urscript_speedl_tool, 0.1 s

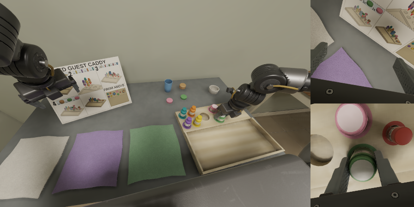R 370 501 344, -3 98 17, 98 -1 22, 40. L -365 290 288, -35 87 33, 69 0 72, 110. Base. Head -11 49. Camera 554, 0 75 66, 100 0 0

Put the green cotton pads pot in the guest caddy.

speedl(in_tool([-0.005, 0.000, 0.021, 0.00, 0.00, 0.00]), a=5) # right
rq_move(177) # right
speedl(in_tool([0.000, 0.000, 0.000, 0.00, 0.00, 0.00]), a=5) # left
rq_move(0) # left
set_base([0.000, 0.000, 0.00])
set_head([0.00, 0.00])
